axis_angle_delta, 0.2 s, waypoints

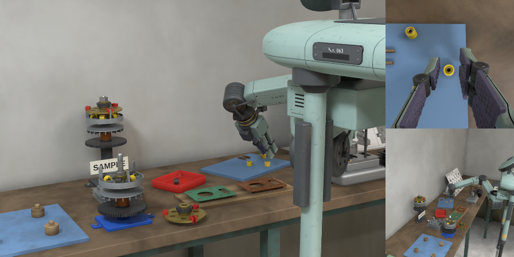R 730 -253 865, 15 -61 -78, -97 -24 -1, 27. Base. Camera -822 1003 1377, 83 -52 -21, -54 -84 -3

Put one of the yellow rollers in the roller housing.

position: 0.1 0.0 -0.2
base: 0.0 0.0 0.0
